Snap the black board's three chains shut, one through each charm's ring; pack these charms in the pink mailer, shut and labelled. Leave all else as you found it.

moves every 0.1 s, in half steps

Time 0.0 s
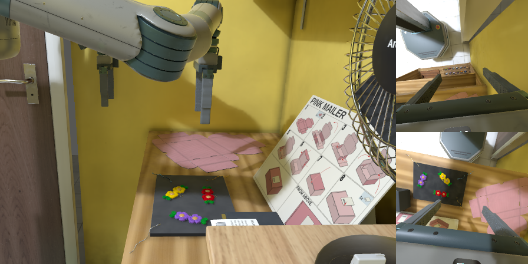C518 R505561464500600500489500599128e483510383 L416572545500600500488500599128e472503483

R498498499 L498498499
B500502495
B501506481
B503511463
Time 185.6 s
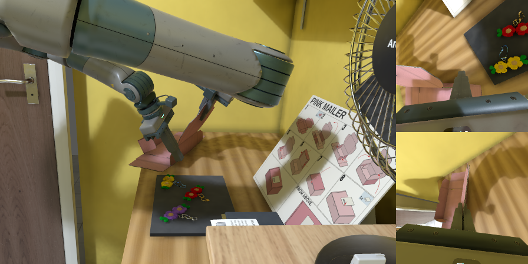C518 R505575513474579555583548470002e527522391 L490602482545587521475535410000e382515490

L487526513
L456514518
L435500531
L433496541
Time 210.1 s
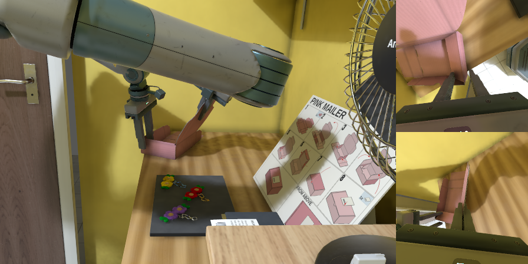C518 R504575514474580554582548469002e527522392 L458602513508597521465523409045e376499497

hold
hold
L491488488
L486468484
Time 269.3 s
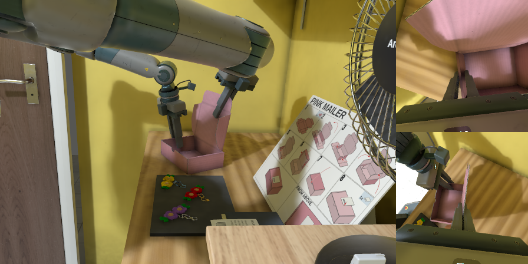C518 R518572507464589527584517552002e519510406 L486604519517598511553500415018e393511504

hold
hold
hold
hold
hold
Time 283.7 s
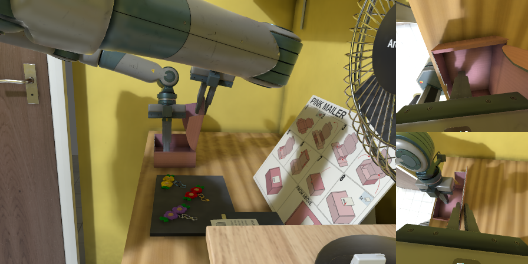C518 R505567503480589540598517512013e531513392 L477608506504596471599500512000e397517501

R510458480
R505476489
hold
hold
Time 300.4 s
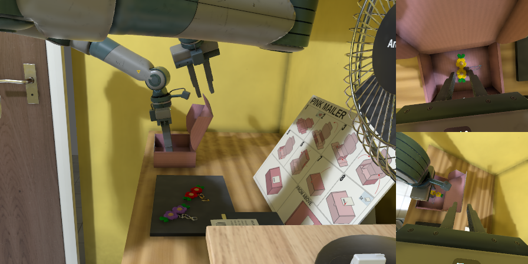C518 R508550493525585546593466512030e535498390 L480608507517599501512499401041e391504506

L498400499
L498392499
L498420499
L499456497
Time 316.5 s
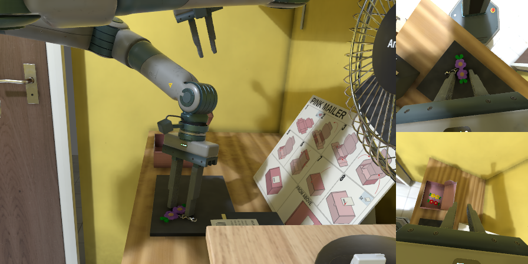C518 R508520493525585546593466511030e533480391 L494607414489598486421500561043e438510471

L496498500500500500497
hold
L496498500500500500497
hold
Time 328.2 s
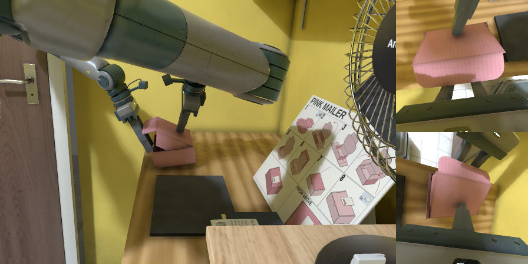C518 R488585505478587544494454588000e527522394 L463602503546589505510500401041e357503512

R483518494 L453470493499500521500e505452503
R484514495e492506505 L449460492498498538500e536432503
R489512495e492508505 L453458493496498553500
L465458493494500564500
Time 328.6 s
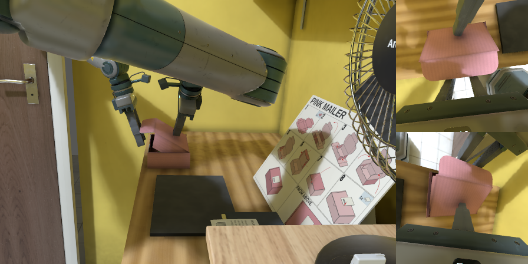C518 R485588505478587544494454588000e526523394 L456597503530595504511501401041e361494513

L472458492493500566500
L483466494494500548500
L491478495495500527500
hold
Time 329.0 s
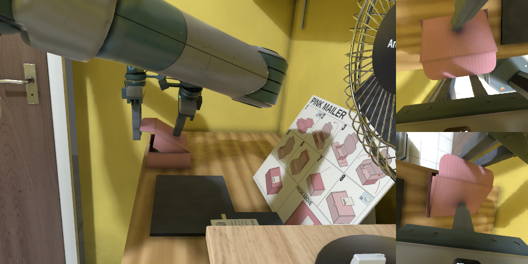C518 R485588505478587544494453588000e526523394 L452592502501600500510500401041e375487511

hold
hold
hold
hold
L501482498
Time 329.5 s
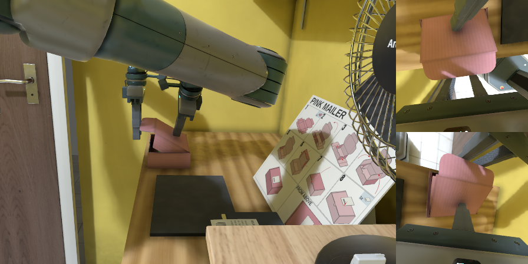C518 R485588505478587544494453588000e526523394 L452591502500600500510500401041e376487511

L501466498
L501454498
L501456498
L502478497
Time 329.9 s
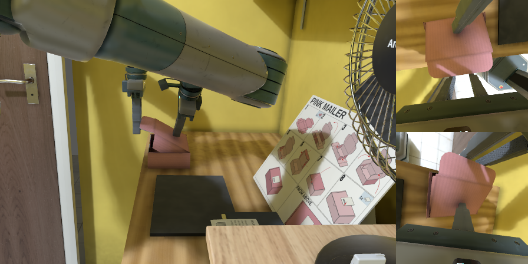C518 R485589505478587544494454588000e526523394 L452586502500600500510500401041e375484511

L504506498
L508526498
L514534499
L521534501501500498500
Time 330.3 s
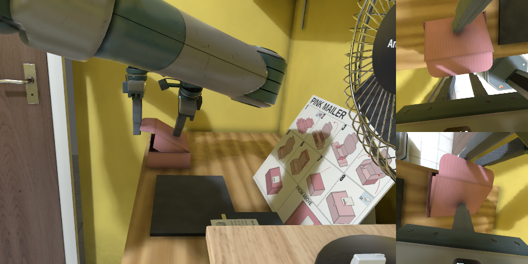C518 R485588505479587544494453588000e526523394 L453588502500600500510500401041e376485510

L526530499500500496500
L529526502502500485500e507522500
L534524502504500474500e484520504
L536520503506500464500
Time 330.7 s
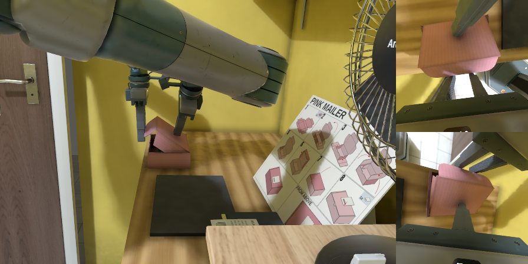C518 R485588505478587545494453588000e526523394 L457594502506600501510500401041e377489510

L536514503505500461500
L528506500503500469500
hold
hold
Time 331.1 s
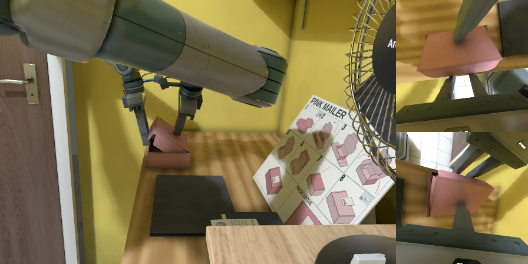C518 R485588505478587545494453588000e527523394 L461596503523597503510500401041e370492512

hold
hold
hold
L499494495497484498500
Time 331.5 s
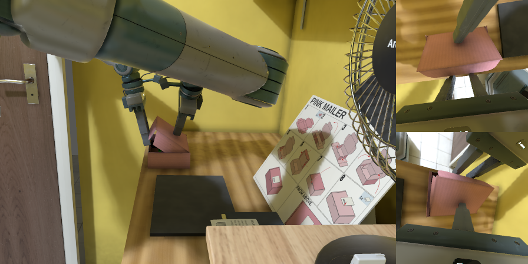C518 R485588505478587545494453588000e527523394 L461596503524597503511500401041e370493512

L492496493492466498500
L489496491488452497500
L488498488488452497500
L492498490491464499500
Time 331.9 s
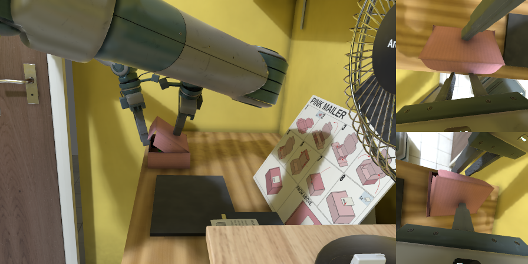C518 R485588505478587545494453588000e527523394 L459596502524597503532495405041e368494512

hold
L502496497498492499500
L504494498
hold
hold
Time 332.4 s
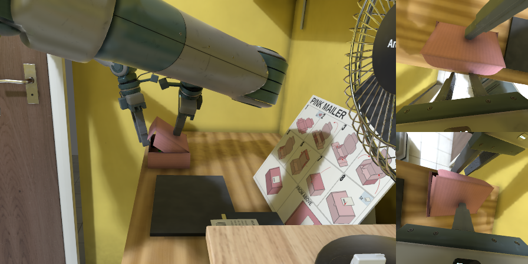C518 R485588505478587544494453588000e526523394 L459597501523597503540493408041e367494512

L509492501501516510500
L516488505504534521500e564480492
Re492504505 L522486506504548528500e587478485
L525484506503550530500
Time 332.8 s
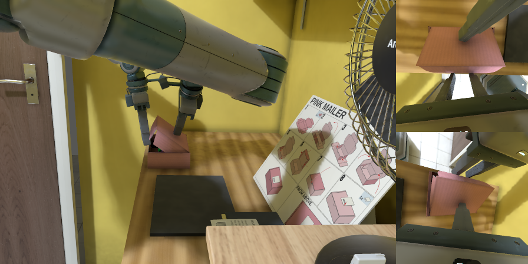C518 R486587505478587545494453588000e526523394 L461596502512599501522498402041e374492511

L517488503501536522500
hold
hold
hold
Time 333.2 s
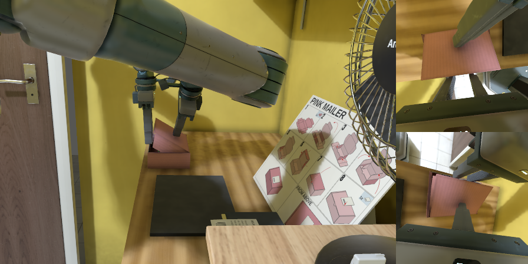C518 R485588505478587544494454588000e526523394 L462595503505600500510500401041e382491509

hold
hold
R495504497500502500500 L503500499502500485500
R493508496 L501500498504502470500
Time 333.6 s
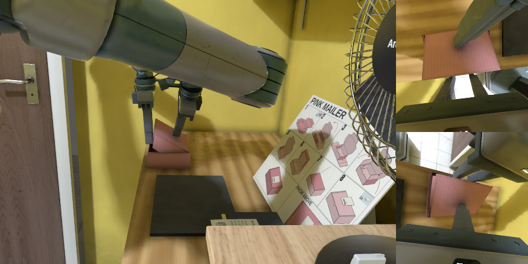C518 R485589505478587544494453588000e526523394 L463595503509600501510500401041e381491510

R491510495 L498500499504502467500
R491512495 L497496498503500472500
R491512495 L497496498
R494512494 L498498496501500491500
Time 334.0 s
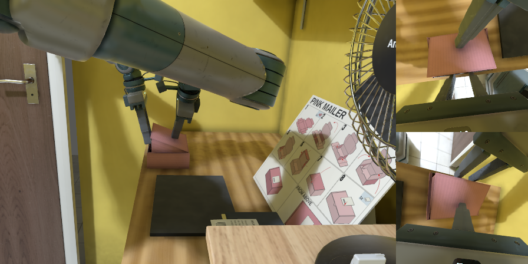C518 R484591505479587544495454588000e526524394 L462595503523597503510500400041e371492512

R495510497 L496498495
R495510497 L495498497
R493512496
R495510497
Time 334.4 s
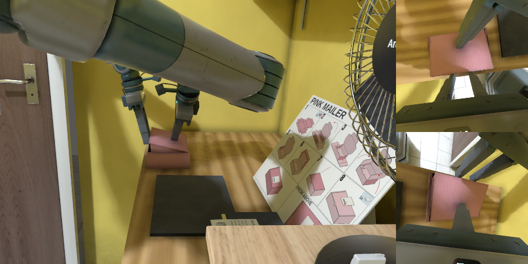C518 R483592504479587544495454588000e525525394 L461595503524597502510500400041e369492512

R495508497
L502498497
hold
hold
L486490496
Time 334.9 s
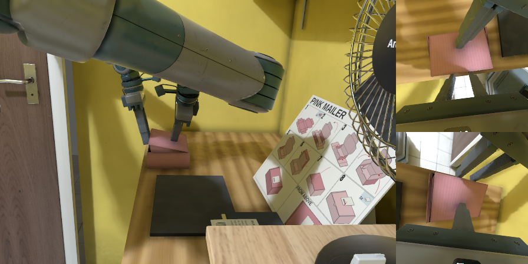C518 R483593504479587545495453588000e525526394 L461595503524597502510500400041e369492512

R495504497 L471480494
R493508496500502500500 L455466494
R491512495 L450460493
R493516496 L462466493
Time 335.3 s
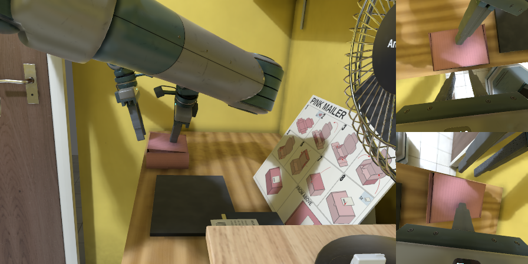C518 R482594504479587545495454588000e525526394 L456592502524597503509500400041e362490513

R496518495
R499514497
hold
hold
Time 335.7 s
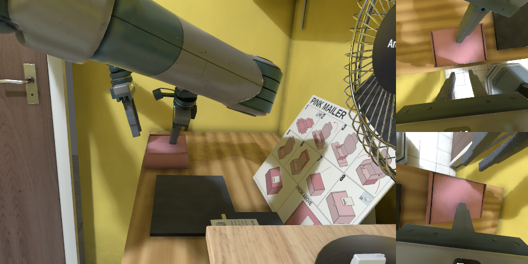C518 R482595504479587545495453588000e525527394 L453589502524597503509500400041e359489513

hold
R495488497
R490468497499502502500
R487450494
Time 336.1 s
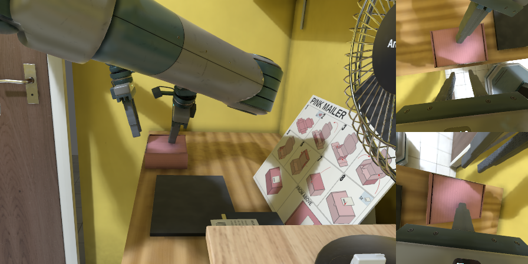C518 R481593504479587545496454589000e525527394 L453589502524597502509500400041e359489513

R489440495
R491454495
hold
hold
